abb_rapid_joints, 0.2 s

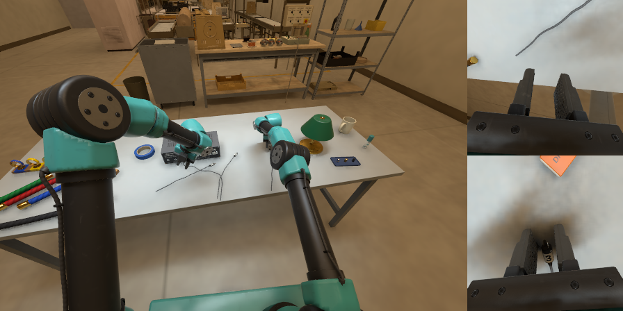R joints 2 77 34 -27 64 19, 874 -310 795, 11 -8 -99, -20 -98 6, 26. L joints -17 41 109 -52 56 38, 622 174 932, 4 37 -93, -31 -88 -36, 30. Camera 52 -7 1506, 72 -6 -69, -9 -100 0
T_ROB_R: MoveAbsJ [1.9,76.7,34.1,-27.0,64.3,19.2], vmax, fine, tool0;
T_ROB_R: g_MoveTo 25.7;
T_ROB_L: MoveAbsJ [-16.6,40.9,108.7,-51.9,55.6,37.7], vmax, fine, tool0;
T_ROB_L: g_MoveTo 29.5;

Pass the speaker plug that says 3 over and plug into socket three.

T_ROB_R: g_MoveTo 1.9;
